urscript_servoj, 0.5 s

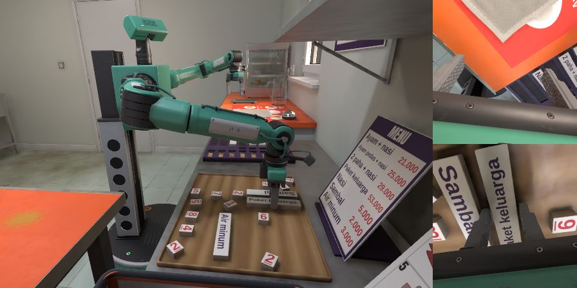R joints 90 75 -104 81 92 -77 16, 558 -612 27, 0 0 -100, -17 -99 0, 40. L joints 102 52 -84 111 -77 102 -84, 520 240 254, 0 0 -100, 56 -83 0, 110. Torso joints 566. Base. Camera 376 -1247 424, 2 95 -32, 100 -2 -2
servoj([1.5752, 1.3025, -1.8087, 1.4152, 1.6094, -1.3403, 0.2792]) # right
rq_move(162) # right
servoj([1.7836, 0.8996, -1.4609, 1.9436, -1.3391, 1.7732, -1.4715]) # left
rq_move(0) # left
set_torso([0.566])
set_base([0.000, 0.000, 0.0000])

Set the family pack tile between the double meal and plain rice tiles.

servoj([1.5801, 1.3046, -1.8038, 1.4188, 1.6093, -1.3507, 0.2807]) # right
rq_move(255) # right
set_base([0.000, 0.000, 0.0003])
